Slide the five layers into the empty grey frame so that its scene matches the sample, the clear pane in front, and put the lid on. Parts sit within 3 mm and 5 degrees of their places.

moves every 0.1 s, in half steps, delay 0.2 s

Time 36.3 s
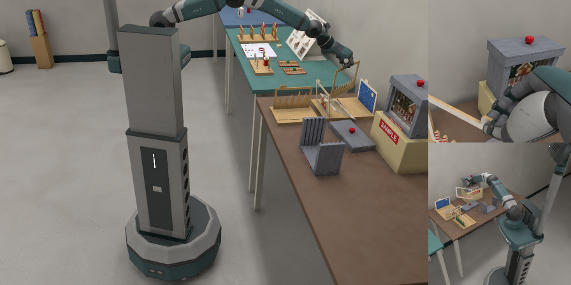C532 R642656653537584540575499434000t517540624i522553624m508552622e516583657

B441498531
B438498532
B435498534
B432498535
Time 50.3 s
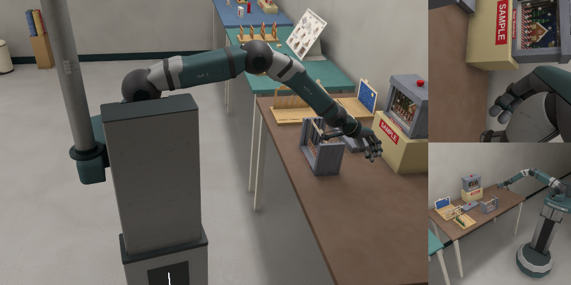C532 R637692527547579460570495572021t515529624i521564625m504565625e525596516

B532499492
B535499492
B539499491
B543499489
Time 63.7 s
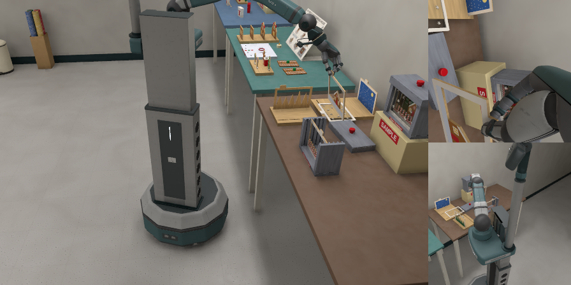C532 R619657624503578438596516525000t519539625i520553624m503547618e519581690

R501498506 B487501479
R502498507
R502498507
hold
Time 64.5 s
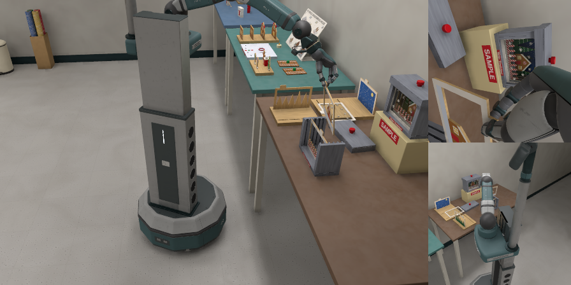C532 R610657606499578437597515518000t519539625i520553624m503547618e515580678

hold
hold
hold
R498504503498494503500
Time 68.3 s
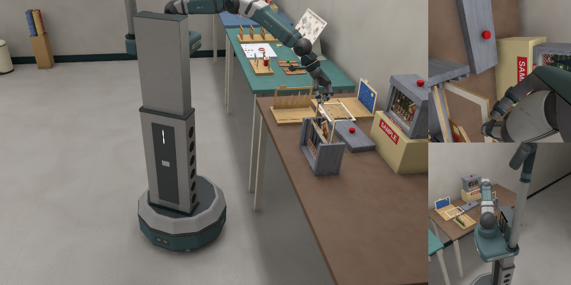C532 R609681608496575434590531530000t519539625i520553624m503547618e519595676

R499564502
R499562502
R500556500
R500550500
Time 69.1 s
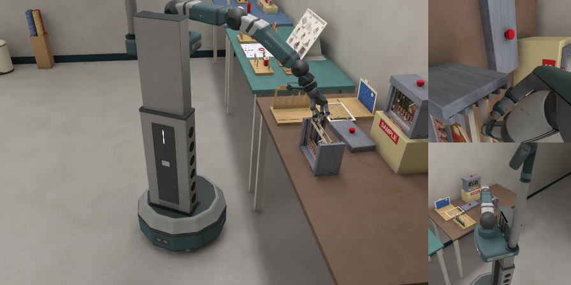C532 R609702608496575434590531530000t519539625i520553624m503547618e521611675

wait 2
Rt499516494i500491496m502494496
Rt500506499i500497499m501498499
Rt500499500i500501500m500501500
Rt500497500i500503500m499503500
Rt500495499i500505500m499505500
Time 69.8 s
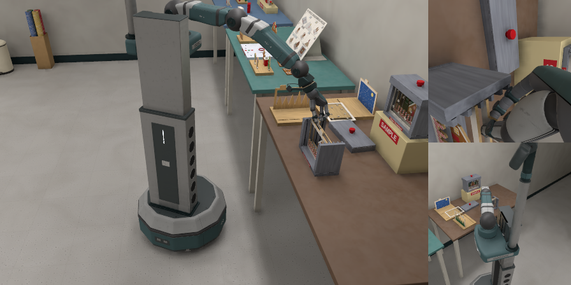C532 R609702608496575434590531530000t519537625i520554624m503547619e521612675

Rt498490499i500511500m498511503
Rt497489499i500511501m499512505
Rt496489500i500505501m501510505
Rt497491500m501506503
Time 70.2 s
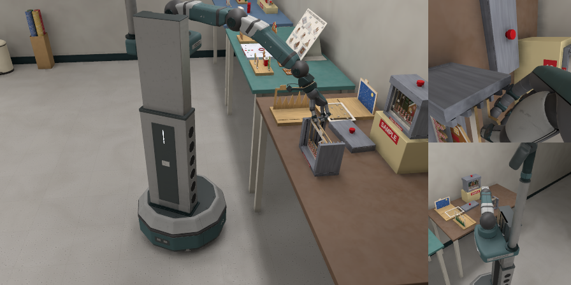C532 R610702608496575434590531530018t516530624i520565625m501560622e521612675

Rt499499501i501499501m502503502
R500498500t500503500
R500488500m501501501
R499474502t500503500
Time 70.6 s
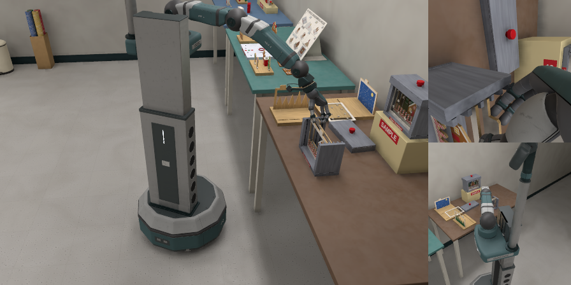C532 R609702608496575434590531530024t515526624i521565626m503564625e521612675

R500454500
R500438500
R498414506503502500500
R493398517505508496500
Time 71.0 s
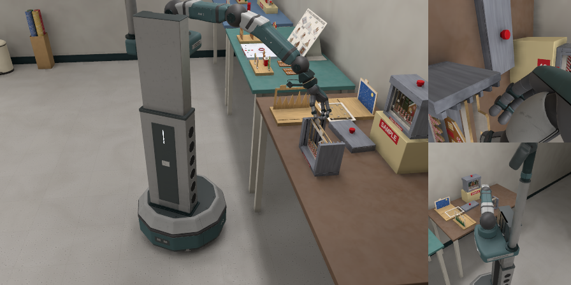C532 R609694608497575434590531530021t515529624i521565626m504564625e521604675

R481406539514522488500
R470436560523534479500
R462468574531542475500
R459492579532546474500
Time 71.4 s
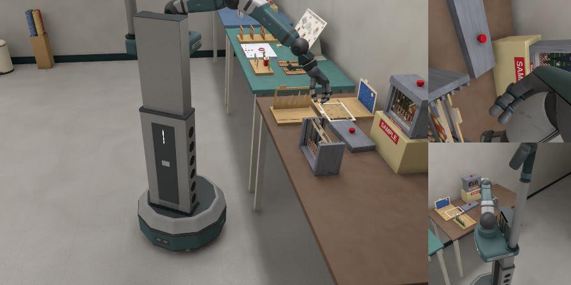C532 R606676616495581442596520520021t515529624i521565626m504564625e517583680

R456506577535546473500
R455510574535546473500
R455512574536546472500
R455514571536546472500
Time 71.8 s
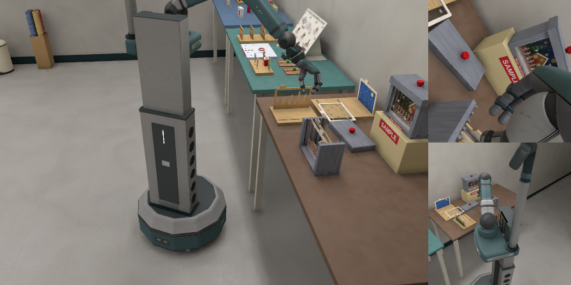C532 R597676633497593465599500490021t515529624i521565626m504564625e512569685

R456516567537546473500
R455516564537544473500
R455518564539544471500
R454522563539544471500
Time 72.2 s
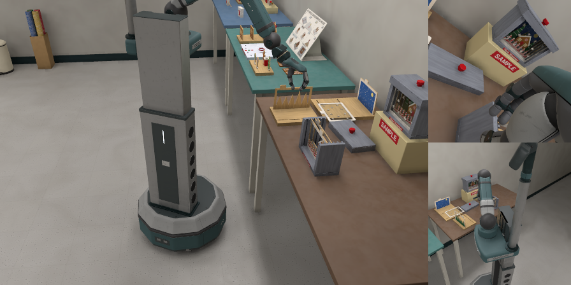C532 R588679648509599489589487457021t515529624i521565626m504564625e508562689

R453524560539542471500
R454524558540542473500
R453526557540542473500
R452526554540540473500
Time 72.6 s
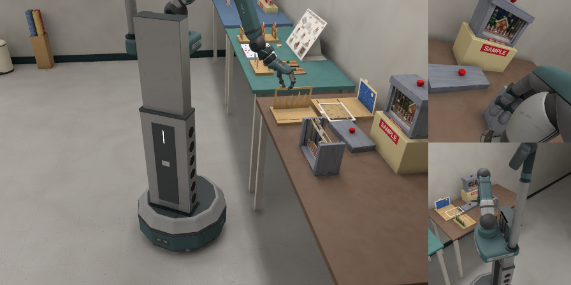C532 R579684661530595511568486428021t515529624i521565626m504564625e507560692

R454526553539536474500
R460526547538534476500
R469520535529524481500
R481514523518516489500
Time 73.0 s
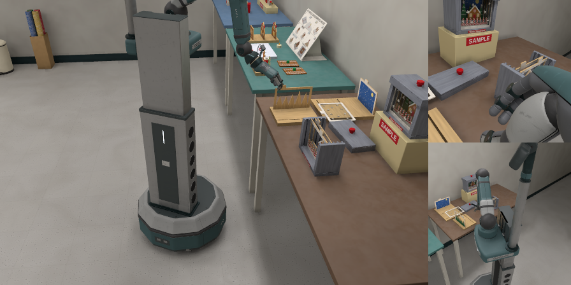C532 R570689672552582525545499411021t515529624i521565626m504564625e510562693

R489508512509508494500
hold
hold
hold
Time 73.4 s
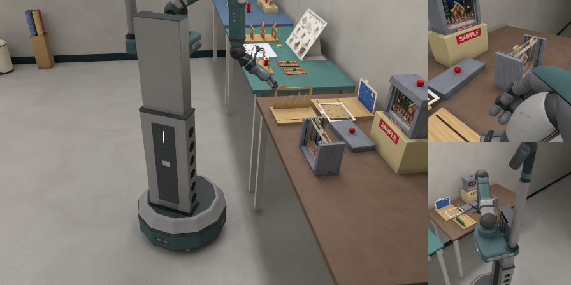C532 R568690675559576527538504408021t515529624i521565626m504564625e512564692

B503500498
B513500494
B527500485
B541499473
R502500504 B551497462
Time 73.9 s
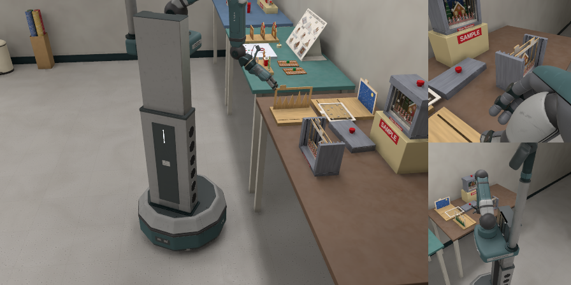C532 R569690679558576528539504408021t515529624i521565626m504564625e514564698

B559497459
B563496459
B564496461
B560496463
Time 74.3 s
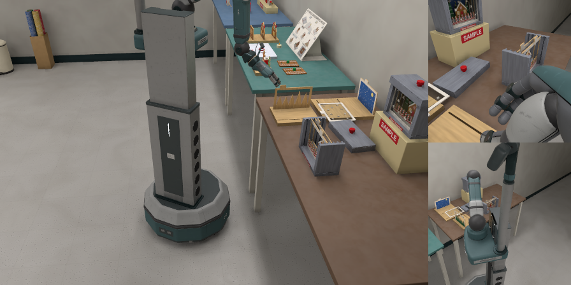C532 R575690689560576523531504405021t515529624i521565626m504564625e521564713

B554496469
B544497476
R499500497 B531497485
R500500500 B517497493
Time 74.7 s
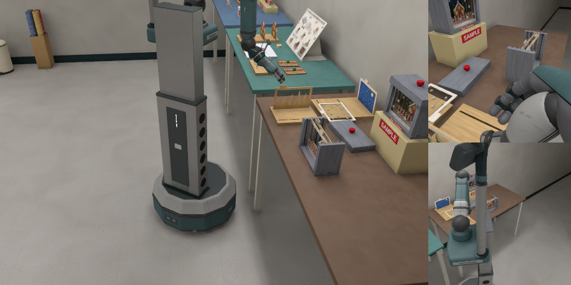C532 R582690699562577517522504402021t515529624i521565626m504564625e530564726

hold
hold
hold
hold
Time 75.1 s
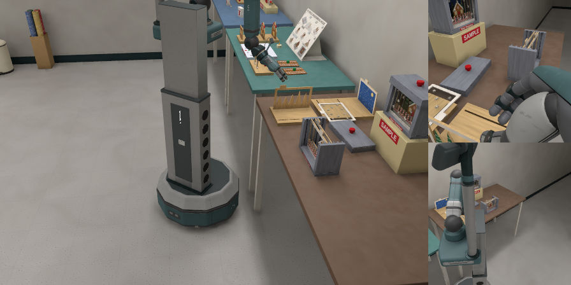C532 R584690702563576516520504402021t515529624i521565626m504564625e532564729

R501502503t500499500i500501499m500501500 B500500500
R502510501t500496500i500504499m500504500
R502520501i500504500
R505534503501500498500
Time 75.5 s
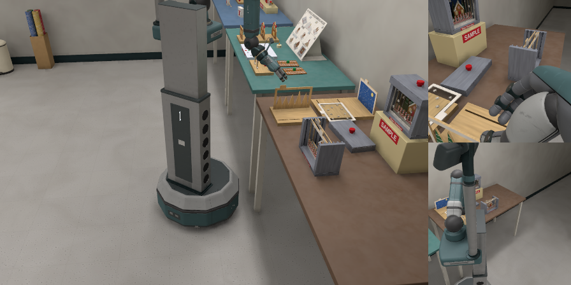C532 R584691702562576516520504402022t515528624i521565625m504565625e533565729

R507544503
R505544503
R502536501
R499528502
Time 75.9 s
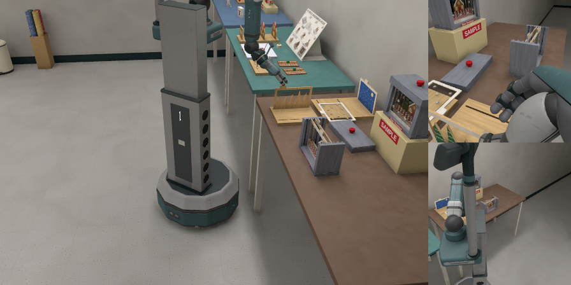C532 R585698702563576516520504402029t515525624i521569626m504568625e537572727

R497522501
R500512500
hold
hold
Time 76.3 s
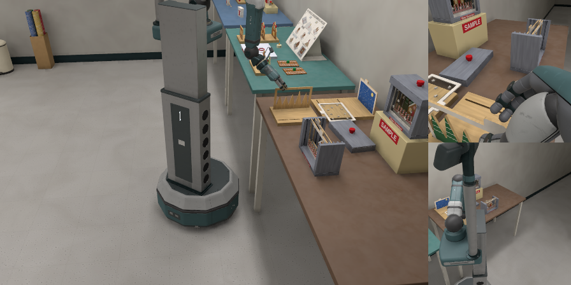C532 R585704703563576516520504402029t515525624i521569626m504568625e539577725

hold
Rt501510501i500494501m500493501
Rt502513499i500491499m500490498
Rt502515498i500490498m500489497
Rt502515497i500488497m501489496
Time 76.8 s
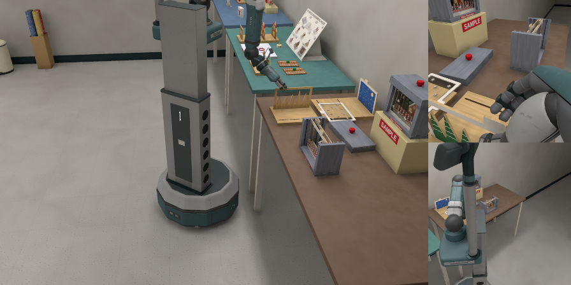C532 R586704702563576516520504402021t515529625i521566626m504565626e539577725

Ri500490498m501490497
Rt501508498i499491497m501490496
Rt501514496i499489496m500489495
Rt502520492i498488494m500488493
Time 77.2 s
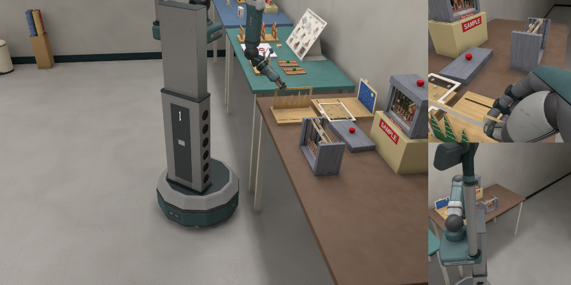C532 R585704702563576516520504402000t517540624i522556624m504554623e539577725

Rt502521491i499487494m501488492
hold
R498502499500500500500i500487494
Rt502521492
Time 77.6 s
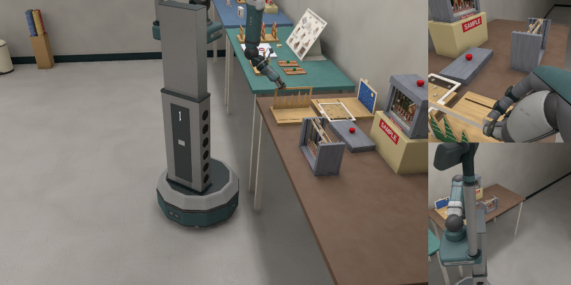C532 R586704703563576516520504402000t517540624i521553623m502552622e539577725

R498498499
R499486497
R501472498
R499450497
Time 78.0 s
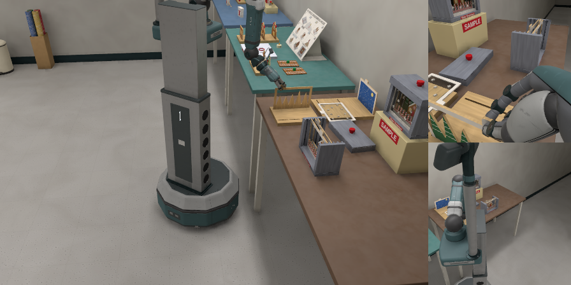C532 R586703702563576516520504402000t517539625i523553623m502551621e539576725

R498430499
R498404499
R500384500
R502370501m501499500
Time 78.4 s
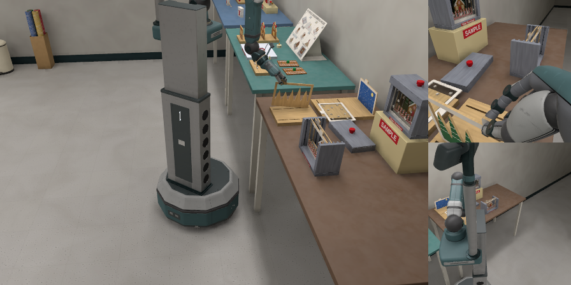C532 R585692702563576516520504402000t518538625i523553623m503549620e532563730

R511370501500498500500
R542386496498494499500m501497500
R577410492498490499500m502494499
R610444493498488499500m502492497
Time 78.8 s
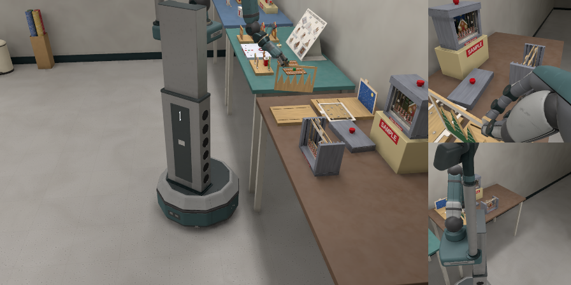C532 R588663702563576517522503402000t518539625i523553623m503551621e517545742

R630474493498486499500m502490495
R634494498496484498500
R636500503496484498500
R634502511496484498500
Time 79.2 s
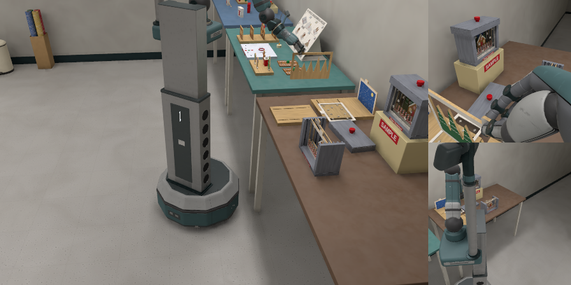C532 R609656700562576521529502404000t519538625i523553623m506550622e523548743

R633502515496486498500i497489495
R634504517497486496500i498491496
R634504522497486496500i498492496
R631504527497486496500i498492497
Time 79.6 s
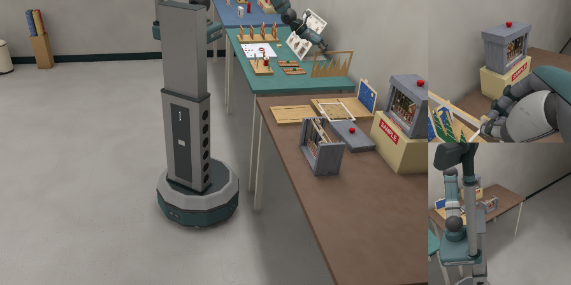C532 R637655703559576526540500408000t520538625i522553623m508550622e536559743

R627502532496486498500
R615504533496488498500i498492497
R601504530497490496500
R573504524499492497500
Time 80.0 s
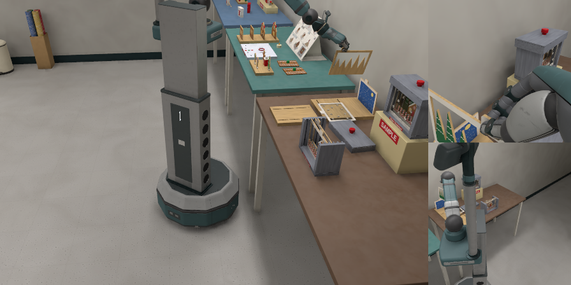C532 R664656709557577530549498413000t521539625i521554624m507549622e548575744

R546504515499496497500
R521502508
R507502503
hold
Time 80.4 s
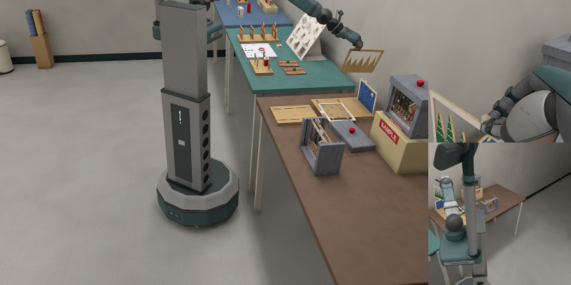C532 R678656713556576532553497415000t521539625i520554624m507549622e553585745

hold
hold
B494500505
B483500514
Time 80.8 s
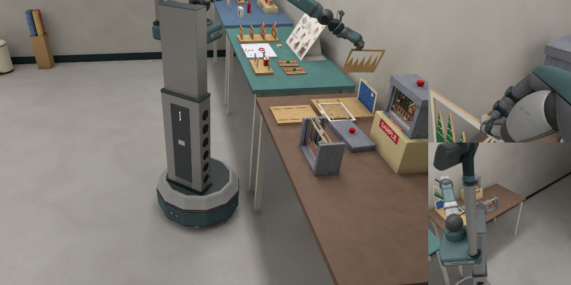C532 R678656713556576532553497415000t521539625i520554624m507549622e553585745

B469499525
R496498496 B458499533
B448498540
R499500502 B440498547
